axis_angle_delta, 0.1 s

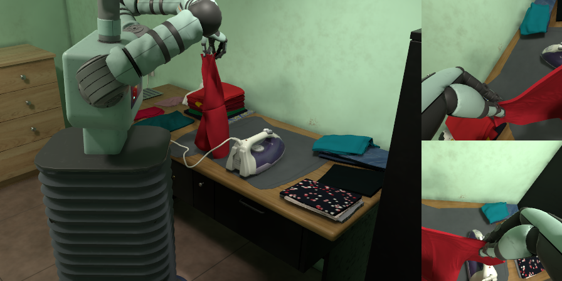R 322 265 429, -10 34 -94, 99 8 -7, 0, tips 13 36 105, 19 45 106, 3 42 105. L 283 442 388, -11 -11 -99, -88 -46 15, 0, tips 13 -35 106, 20 -44 106, 4 -36 104. Camera 331 -1213 788, -2 91 -42, 100 2 -1

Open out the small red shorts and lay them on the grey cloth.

right position: 0.2 -0.4 0.4; rotation: -0.05 0.61 -0.79 2.2; thumb: 0.6 4.4 -3.1; index: -0.5 -3.3 -2.1; middle: 0.1 -1.3 -0.9
left position: 0.4 -0.5 -0.3; rotation: 0.73 -0.11 -0.67 1.1; thumb: 0.7 -4.7 -3.1; index: -0.7 3.3 -2.1; middle: 0.1 1.2 -0.9
